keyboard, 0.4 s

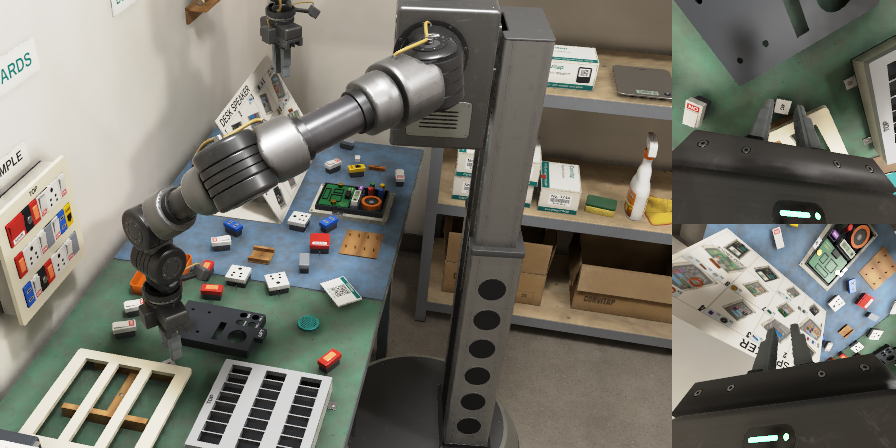R -120 720 1712, 0 100 0, 61 0 -79, 19. L -295 997 1042, 0 100 0, 55 0 -83, 29. Base. Camera 1045, 1 56 83, 100 -2 0

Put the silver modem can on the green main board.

L> a3 f23 s3
